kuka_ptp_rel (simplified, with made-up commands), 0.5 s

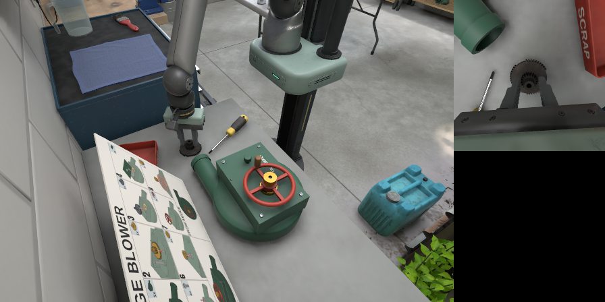R joints -13 47 10 102 -14 32 -22, 529 187 37, 0 0 -100, 81 -59 0, 31. Torso joints 584. Camera 704 757 629, -32 -59 -74, -87 50 -2

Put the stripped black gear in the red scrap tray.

PTP_REL {A1 0.34, A2 -1.64, A3 0.44, A4 0.26, A5 0.31, A6 1.38, A7 -0.25}
GRIP(0.0)
